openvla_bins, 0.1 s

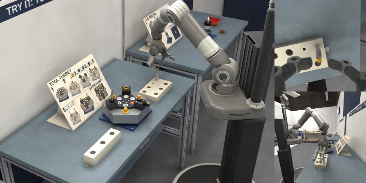R 132 -164 2527, 4 82 57, 70 -43 57, 32, tips 0 -29 158, 30 125 157, 0 27 160, -30 125 157. Base. Camera 2133, 1 -85 -53

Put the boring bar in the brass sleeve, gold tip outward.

128 135 132 128 128 128 54 128 128 128 128 128 128 128 128 128 128 128 128 128 128 128
